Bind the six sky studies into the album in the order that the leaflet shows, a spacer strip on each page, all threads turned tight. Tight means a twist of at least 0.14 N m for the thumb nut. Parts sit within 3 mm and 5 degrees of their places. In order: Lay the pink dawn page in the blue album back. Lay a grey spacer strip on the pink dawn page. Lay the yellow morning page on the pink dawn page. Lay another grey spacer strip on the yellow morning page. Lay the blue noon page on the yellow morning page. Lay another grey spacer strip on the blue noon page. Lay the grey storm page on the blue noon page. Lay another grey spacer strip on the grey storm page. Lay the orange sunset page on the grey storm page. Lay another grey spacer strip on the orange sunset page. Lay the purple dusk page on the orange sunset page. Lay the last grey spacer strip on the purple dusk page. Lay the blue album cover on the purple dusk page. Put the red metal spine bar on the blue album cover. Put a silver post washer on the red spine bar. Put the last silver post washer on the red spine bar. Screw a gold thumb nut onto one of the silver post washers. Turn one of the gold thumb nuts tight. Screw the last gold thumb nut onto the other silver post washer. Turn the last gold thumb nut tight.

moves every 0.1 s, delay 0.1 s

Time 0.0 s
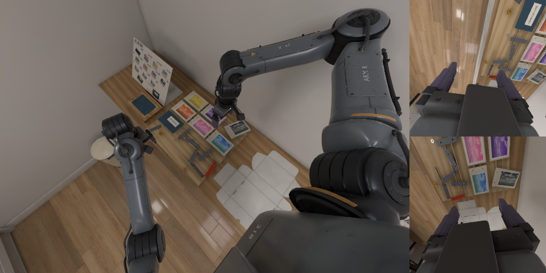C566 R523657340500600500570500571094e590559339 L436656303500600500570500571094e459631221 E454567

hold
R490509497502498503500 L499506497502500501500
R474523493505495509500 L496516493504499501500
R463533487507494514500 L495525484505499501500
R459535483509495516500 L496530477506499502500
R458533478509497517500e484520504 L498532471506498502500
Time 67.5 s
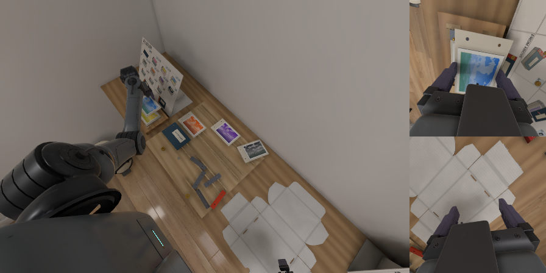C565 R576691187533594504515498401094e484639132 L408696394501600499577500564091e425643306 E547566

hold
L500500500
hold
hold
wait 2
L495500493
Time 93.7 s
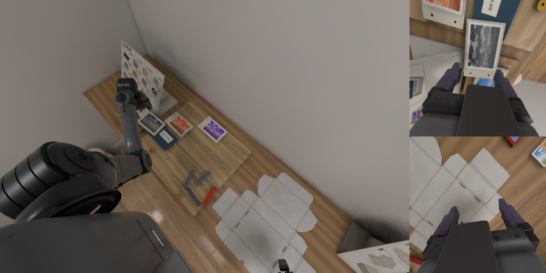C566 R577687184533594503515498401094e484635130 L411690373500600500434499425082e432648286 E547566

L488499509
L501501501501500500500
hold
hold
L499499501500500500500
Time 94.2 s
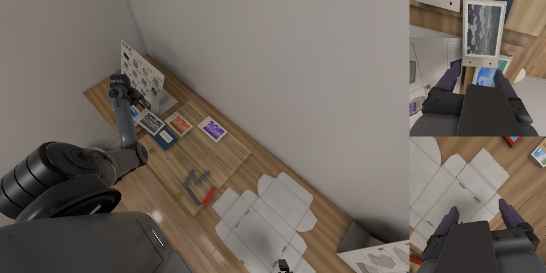C566 R577687184533594503515498401094e485635130 L403690378500600500431500428082e428645293 E547566

hold
hold
L509503491500499499512
L520506481499498498500
L530510472499496497500
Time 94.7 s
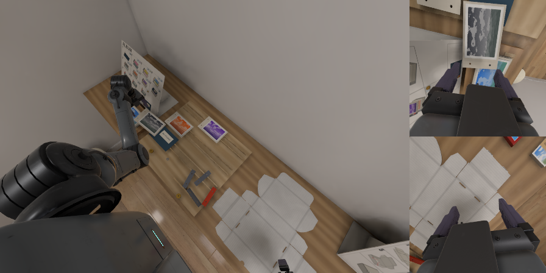C566 R577687185533594503514498401094e485635130 L405690376501600500432501427082e429646291 E547566

L533510469499496496500
L528509472499496496500
L521507479499497497500
L514504487
L508502493
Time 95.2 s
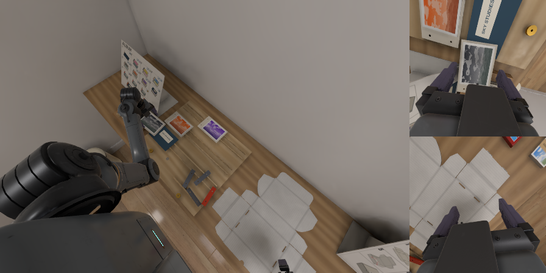C566 R577687184533594503514498401094e485635130 L420694362507600499437503423094e440650278 E547566

L503501497
hold
hold
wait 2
L498507504507497511500
L497512507513496521500
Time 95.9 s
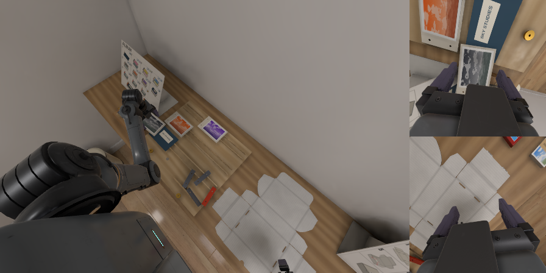C566 R577687184533594503515498401094e485635130 L421695360507600498436503423094e442651275 E547566

L498513502511497519500
L499509502508498512500
L500504503505499506500
hold
hold
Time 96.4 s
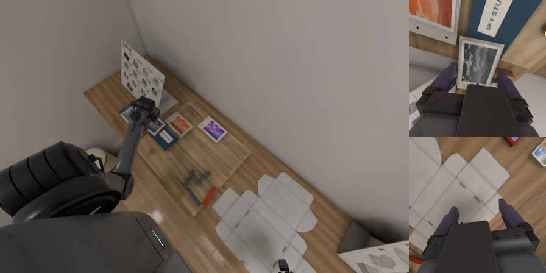C566 R577687184533594503515498401094e485635130 L420700363480597515440500420094e417650265 E547566

hold
hold
L499508502497499501500
L497515503495499503500
L497513503
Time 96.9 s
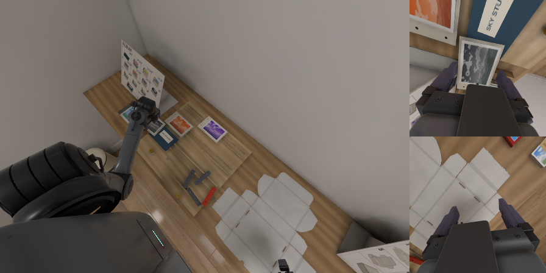C566 R577687184533594503514498401094e485635130 L420700363479597515440499420094e416650267 E547566

L498510502499500501500
L499508500
L500505501
L499503500
L498502498
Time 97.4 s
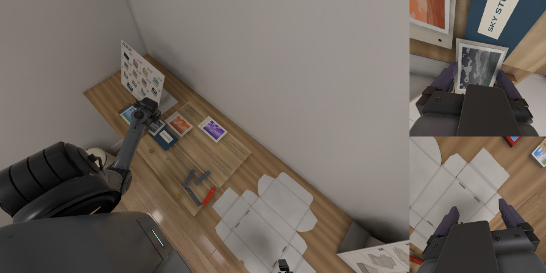C566 R577687184533594503515498401094e485635130 L419707364476597510441494419094e415649270 E547566

L498501497501500499500
L499501498503501498500
L499502500503501498500
L498502500503501498500
hold
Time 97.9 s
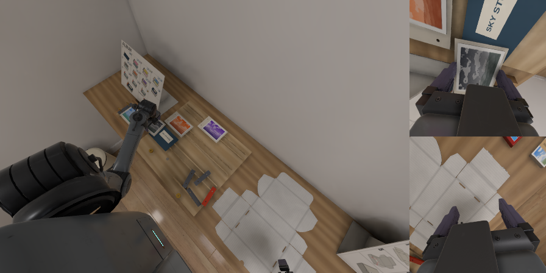C566 R577687184533594503514498401094e485635130 L418707363478597513440497420094e415650267 E547566

hold
L500501500
L500501500500500500488
hold
hold
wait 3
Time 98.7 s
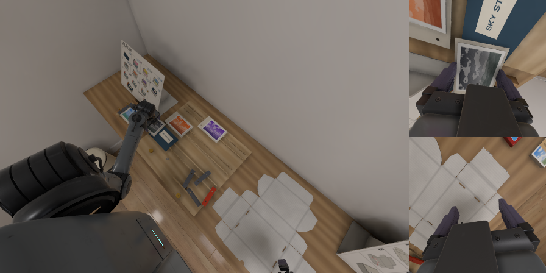C566 R577687184533594503514498401094e485635130 L418708363480597515440500420093e415650266 E547566

hold
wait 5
L501494500
L501486500500500499500
L501474500499501498500
L499467502497502497500
